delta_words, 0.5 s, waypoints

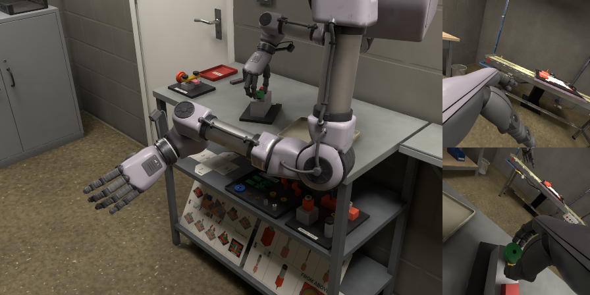R 109 633 1519, 0 100 1, -67 1 -74, 48, tips 15 15 125, 23 79 125, 5 78 125, -11 40 66, -27 38 59. L -281 558 857, -85 51 14, 23 12 96, 96, tips 15 12 123, 26 -105 124, 5 -106 125, -16 -106 122, -40 -102 103. Base. Camera 734, -2 49 87, 100 4 0

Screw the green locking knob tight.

R left 1 up 2 near 2 tipnear 1 ccw 12 close 1t500501500i500499500m500499500r500500499l500500500 L right 0 tipaway 0 B500500500
